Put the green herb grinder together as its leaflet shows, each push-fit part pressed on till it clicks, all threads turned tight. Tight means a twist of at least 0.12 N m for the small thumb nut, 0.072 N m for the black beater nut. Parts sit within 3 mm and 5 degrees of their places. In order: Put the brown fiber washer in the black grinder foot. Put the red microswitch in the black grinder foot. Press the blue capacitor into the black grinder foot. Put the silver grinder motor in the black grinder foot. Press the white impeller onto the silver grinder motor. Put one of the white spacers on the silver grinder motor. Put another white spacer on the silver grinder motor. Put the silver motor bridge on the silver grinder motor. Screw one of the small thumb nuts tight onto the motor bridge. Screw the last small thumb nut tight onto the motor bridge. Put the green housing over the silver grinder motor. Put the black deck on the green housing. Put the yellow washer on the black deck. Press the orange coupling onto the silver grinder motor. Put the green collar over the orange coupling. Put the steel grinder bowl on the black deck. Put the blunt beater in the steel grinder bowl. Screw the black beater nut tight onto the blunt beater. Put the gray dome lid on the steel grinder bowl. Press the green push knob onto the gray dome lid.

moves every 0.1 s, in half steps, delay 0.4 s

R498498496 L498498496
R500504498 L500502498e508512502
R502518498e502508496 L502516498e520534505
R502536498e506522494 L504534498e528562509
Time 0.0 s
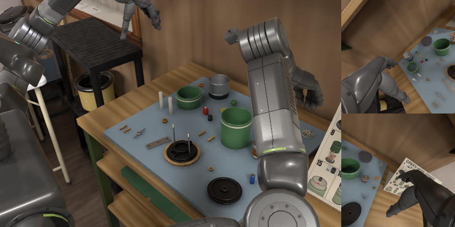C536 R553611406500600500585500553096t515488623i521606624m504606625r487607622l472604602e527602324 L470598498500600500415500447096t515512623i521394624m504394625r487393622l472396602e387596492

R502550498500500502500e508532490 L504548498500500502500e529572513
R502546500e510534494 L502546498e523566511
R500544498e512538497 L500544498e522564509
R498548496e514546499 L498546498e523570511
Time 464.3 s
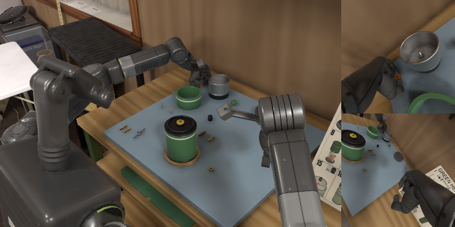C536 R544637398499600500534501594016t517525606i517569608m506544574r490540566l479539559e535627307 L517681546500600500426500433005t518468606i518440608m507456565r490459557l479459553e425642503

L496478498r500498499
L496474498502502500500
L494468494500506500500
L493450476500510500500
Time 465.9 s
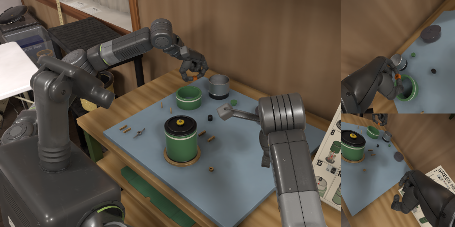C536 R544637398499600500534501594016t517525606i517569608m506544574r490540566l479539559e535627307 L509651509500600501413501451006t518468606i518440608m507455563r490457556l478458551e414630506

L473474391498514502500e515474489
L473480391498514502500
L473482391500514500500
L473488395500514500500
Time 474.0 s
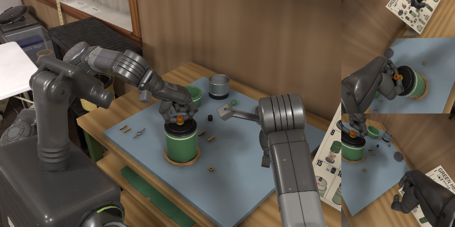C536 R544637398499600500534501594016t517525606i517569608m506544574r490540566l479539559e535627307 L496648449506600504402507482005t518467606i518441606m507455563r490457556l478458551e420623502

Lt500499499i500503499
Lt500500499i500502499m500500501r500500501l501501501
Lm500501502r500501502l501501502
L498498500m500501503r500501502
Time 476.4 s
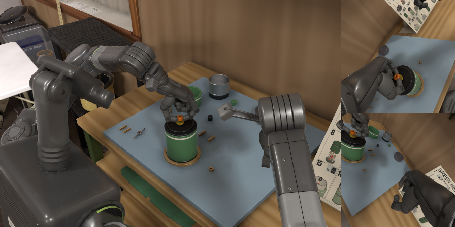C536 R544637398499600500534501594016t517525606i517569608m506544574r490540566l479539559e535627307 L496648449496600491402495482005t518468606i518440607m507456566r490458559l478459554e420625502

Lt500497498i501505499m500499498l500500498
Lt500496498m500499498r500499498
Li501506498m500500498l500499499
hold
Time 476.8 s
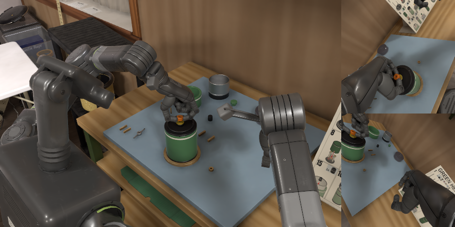C536 R544637398499600500534501594016t517525606i517569608m506544574r490540566l479539559e535627307 L495648449495599490402493482005t518468606i518440606m507456566r490458559l479459553e421625502

Lt500495498i501507497
Lt501492497i502509496
L498502500i502510495
Lt501491496i502511495
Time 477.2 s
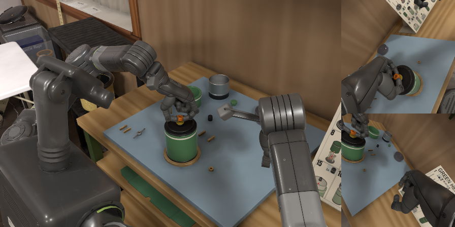C536 R544637398499600500534501594016t517525606i517569608m506544574r490540566l479539559e535627307 L495648449495599490402493482004t518467605i518440607m507455564r490457557l478459552e421625502

L496504502t500490496
L496504502
L496504502
L498506502
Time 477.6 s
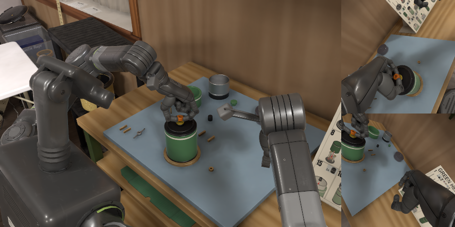C536 R544637398499600500534501594016t517525606i517569608m506544574r490540566l479539559e535627307 L495648449495599490402493482004t518467606i519442607m507455563r490457556l478458551e421625502

L498506502
L498506502
L496506502
L496506502
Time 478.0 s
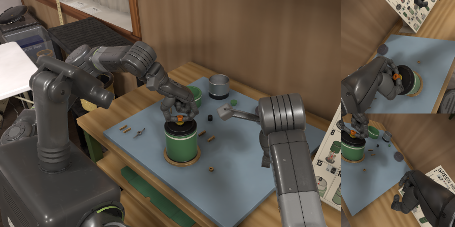C536 R544637398499600500534500594016t517525606i517569608m506544574r490540566l479539559e535627307 L495649448495599490402493482003t517466606i520442607m507455563r490457556l478458551e421625503

hold
hold
hold
hold
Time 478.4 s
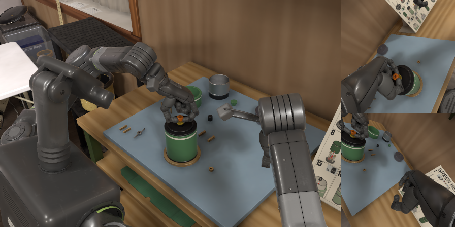C536 R544637398499600500534501594016t517525606i517569608m506544574r490540566l479539559e535627307 L495649448495599490402493482003t517466605i520442606m507455563r490457556l478458551e421626503

L498500504t502492497i500508497l500500499
L498498502t502493497
L496496502i500507497
L496492500t500494497i501507497
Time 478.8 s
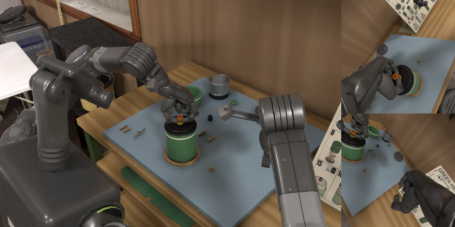C536 R544637398499600500534501594016t517525606i517569608m506544574r490540566l479539559e535627307 L495649448495599490402493482002t517466606i520442606m507455563r490457556l478458551e421626503

L496488500t500494497
L496486500
L496484500t500495498i501505498
L498484500t500498499i501503499
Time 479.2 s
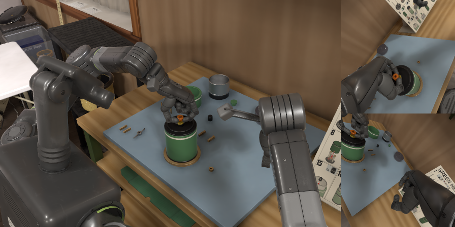C536 R544637398499600500534501594016t517525606i517569608m506544574r490540566l479539559e535627307 L495649448495599490402493482003t519466606i518442607m507455563r490457556l478458551e421625502

Lt500499499m500500501l501500501
Lr500500501l501501502
L496498500m500500502
Lr500501501
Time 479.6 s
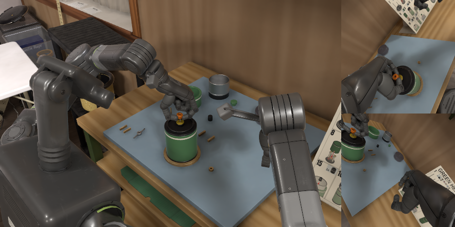C536 R544637398499600500534501594016t517525606i517569608m506544574r490540566l479539559e535627307 L495647448495599490402493482003t518466606i518442608m507455563r490457556l478458551e421624502

hold
hold
hold
L498500500496500492500
L498504498491500484500
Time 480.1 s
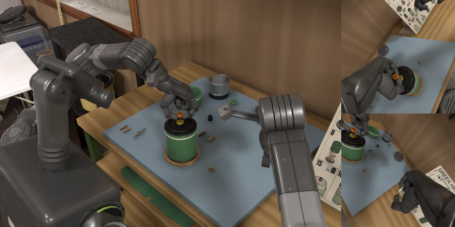C536 R544637398499600500534501594016t517525606i517569608m506544574r490540566l479539559e535627307 L495646448495599490402493482004t518467606i519441608m507455565r490458558l479459552e421624502

L496506500489500479500i500503498m500501501r500500501l500500501
L494506500491500480500
L496502500495500486500
Lt500499500
hold
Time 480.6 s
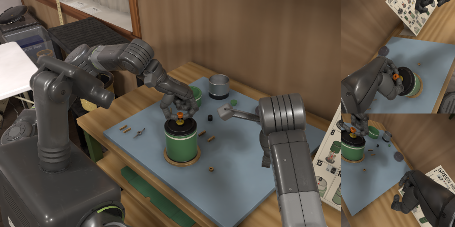C536 R544637398499600500534501594016t517525606i517569608m506544574r490540566l479539559e535627307 L496647448502599486402499482004t518467606i519441608m507455565r490458558l479459552e418627504

hold
hold
hold
hold
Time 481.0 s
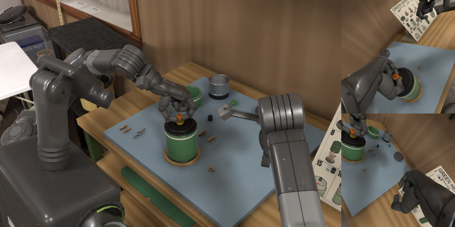C536 R544637398499600500534501594016t517525606i517569608m506544574r490540566l479539559e535627307 L496647448510598483402507482004t518467606i518441608m507456566r490458559l478459553e415630506

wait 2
L498500500
L498502500
L498504500
L498504502
L498504502
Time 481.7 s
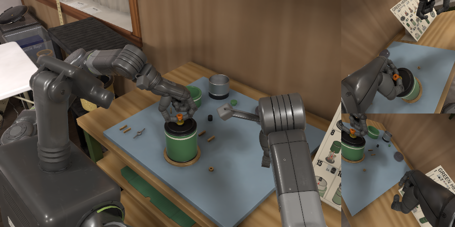C536 R544637398499600500534501594016t517525606i517569608m506544574r490540566l479539559e534627307 L496647448510598483402507482004t518467607i518441607m507456566r490458559l478459553e415630506

hold
L496504500
hold
L498504500
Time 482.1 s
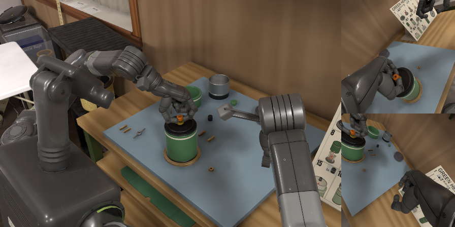C536 R544637398499600500534501594016t517525606i517569608m506544574r490540566l479539559e535627307 L496648448510598483402507482004t518467607i518441607m507456566r490458559l478459553e415630506

L498498500t499497498m500500501
Li500504499m500499500
Lm500499499
Lt500498499r499500499l500500499
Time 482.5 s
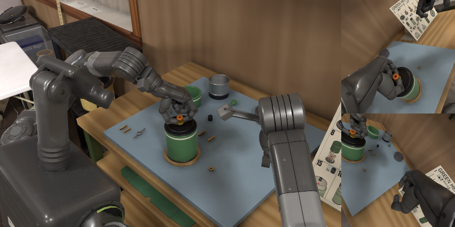C536 R544637398499600500534501594016t517525606i517569608m506544574r490540566l479539559e535627307 L496649448510598483402507482004t518467607i518441607m507456566r490458559l478459553e415631506

hold
hold
Lt500499499i500503499
L498498502498500500500l501500501
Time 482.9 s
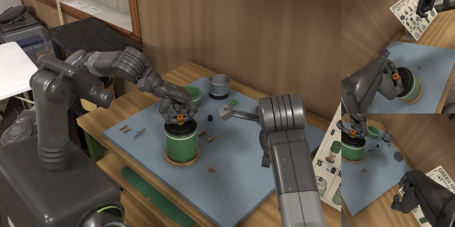C536 R544637398499600500534501594016t517525606i517569608m506544574r490540566l479539559e535627307 L496649448510598483402507482004t518467606i518441608m507455566r490458559l478459553e415631506

L496498502492500500500m500501501r500500501
L496498502484500499500
L496498500480500501500
L496496500478500501500
L498496500478500499500
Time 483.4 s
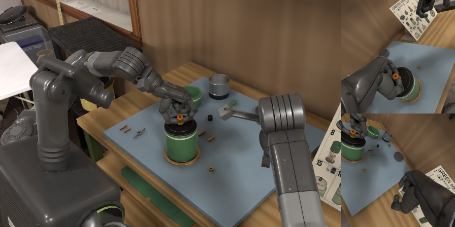C536 R544637398499600500534501594016t517525606i517569608m506544574r490540566l479539559e535627307 L496649448510598482402506482004t518467606i518441608m507455565r490458558l478459553e415631506

L498498502478500499500
L496498502486500499500
L496498500494500500500
hold
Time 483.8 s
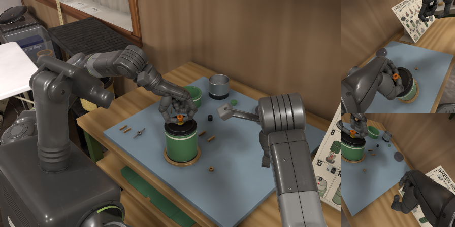C536 R544637398499600500534501594016t517525606i517569608m506544574r490540566l479539559e535627307 L496648447509595471402504481003t518467606i518441608m507456566r490458559l479459553e413634507

hold
hold
hold
hold
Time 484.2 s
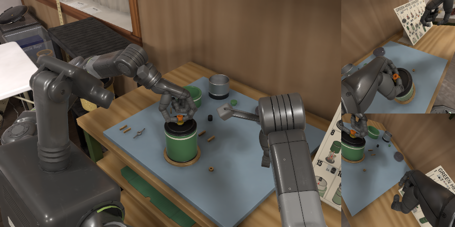C536 R544637398499600500534501594016t517525606i517569608m506544574r490540566l479539559e535627307 L496648447510592461402502481003t518467606i518441608m507456566r490458559l479459553e411638508

L498500500
hold
hold
L498500500
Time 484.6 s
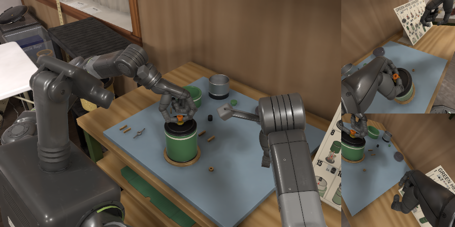C536 R544637398499600500534501594016t517525606i517569608m506544574r490540566l479539559e535627307 L496648447510592461402502481003t518467606i518441608m507456566r490458559l479459553e411638508

hold
hold
hold
Lt500499500i501502499
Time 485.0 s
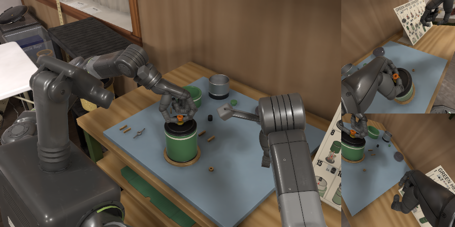C536 R544637398499600500534501594016t517525606i517569608m506544574r490540566l479539559e535627307 L496648447510592461402502481003t518467606i518441608m507456566r490458559l479459553e412638508

Lt500500501i500501500
Lt500501500i500499500
Lt500502500i500498500
Lt500503499i500497500
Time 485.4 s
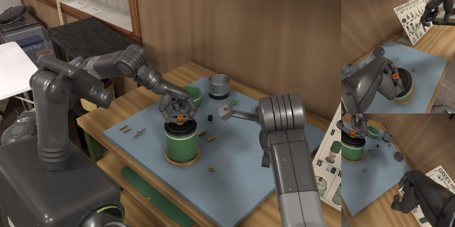C536 R544637398499600500534501594016t517525606i517569608m506544574r490540566l479539559e535627307 L496649447510592461402502481003t518467606i518441608m507456566r490458559l479459553e412638508

Lt500503500
Lt500503500i499496500m500500501r500500501l500500501
Lm500500504r500501503
Lt499501500m500500506r500502503l500500503
